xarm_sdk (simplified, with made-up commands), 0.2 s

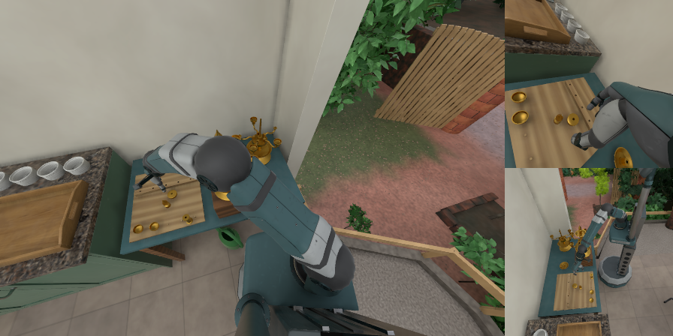R 338 600 243, -19 1 -98, 64 76 -12, 36, tips 15 11 124, 15 82 125, 6 44 74. Base. Head 3 56. Camera 11 177 895, 56 3 -83, 5 -100 0
arm.set_servo_cartesian([338.3, 599.8, 242.9, -173.3, -8.5, 138.9])
arm.set_gripper_position(321)
arm.move_thumb(14.9, 11.5, 124.4)
arm.move_index(15.2, 81.8, 125.0)
arm.move_middle(6.3, 43.6, 73.8)
base.move(0.0, 0.0, 0.0)
head.move(3.0, 56.1)

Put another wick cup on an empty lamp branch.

arm.set_servo_cartesian([295.5, 625.6, 203.0, -175.4, -9.0, 143.4])
arm.move_thumb(14.9, 10.7, 124.4)
arm.move_index(15.2, 82.1, 125.0)
arm.move_middle(6.3, 43.6, 73.9)
